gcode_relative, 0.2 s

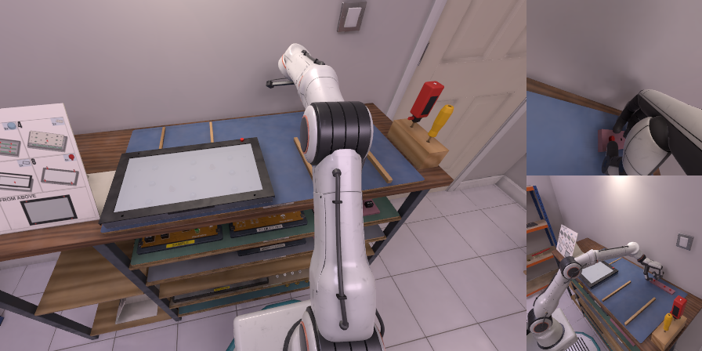R 797 -235 28, -16 -30 -94, 83 -55 4, 7, tips 24 46 155, 25 87 157, 9 62 105, -14 57 94, -30 55 85. Base. Head -11 46. Camera 21 140 538, 68 -14 -72, -20 -98 0

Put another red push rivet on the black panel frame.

G91 G1 X-0.1 Y0.3 Z-3.0 A0.0 B0.0 C0.0 S6.9
